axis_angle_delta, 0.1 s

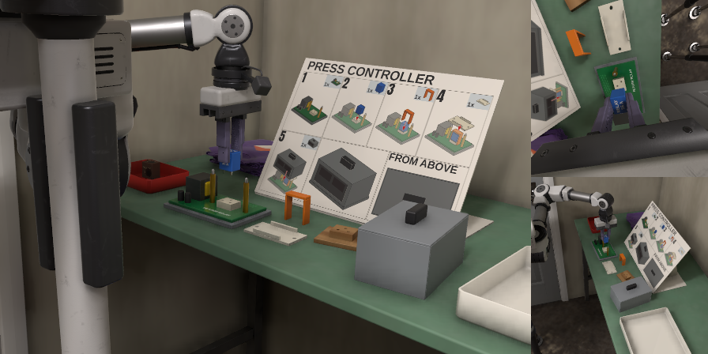R 622 63 115, 1 0 -100, -100 5 -1, 23. Base. Camera -272 -638 394, 79 55 -27, 58 -81 4

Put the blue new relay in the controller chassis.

position: 0.0 0.0 -2.8; rotation: -0.33 -0.01 0.94 0.1; gripper: 0.0
base: 0.0 0.0 0.0
